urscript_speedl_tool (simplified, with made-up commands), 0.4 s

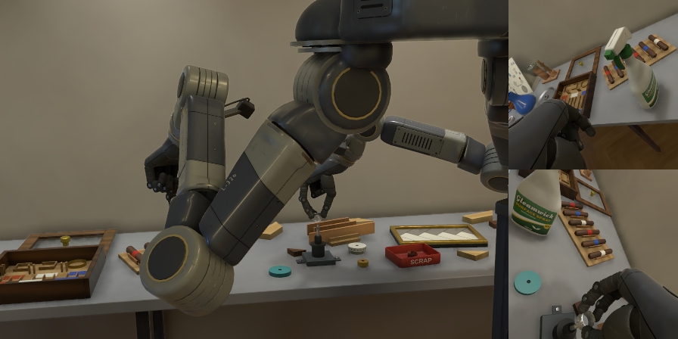R 133 369 1325, 0 100 0, -88 0 47, 9, tips 13 33 123, 30 56 124, 6 58 125, -10 43 56, -22 42 51. L -137 262 1019, 0 100 0, 60 0 -80, 31, tips 15 -15 124, 15 -78 125, 7 -44 74, -10 -40 66, -21 -39 60. Base. Camera 487, -1 20 98, 100 3 0

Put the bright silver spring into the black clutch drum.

right: speedl(in_tool([-0.004, -0.003, 0.036, 0.00, -0.03, 0.00]), a=5)
right: rq_move(255)
right: set_thumb([0.003, -0.022, 0.014])
right: set_index([0.002, 0.011, 0.006])
right: set_middle([0.002, 0.014, 0.007])
right: set_ring([0.000, 0.000, 0.000])
right: set_little([0.000, 0.000, 0.000])
left: speedl(in_tool([0.000, 0.000, 0.000, 0.00, 0.00, 0.00]), a=5)
left: rq_move(173)
left: set_thumb([0.000, 0.000, 0.000])
left: set_index([0.000, 0.000, 0.000])
left: set_middle([0.000, 0.000, 0.000])
left: set_ring([0.000, 0.000, 0.000])
left: set_little([0.000, 0.000, 0.000])
set_base([0.000, 0.000, 0.000])
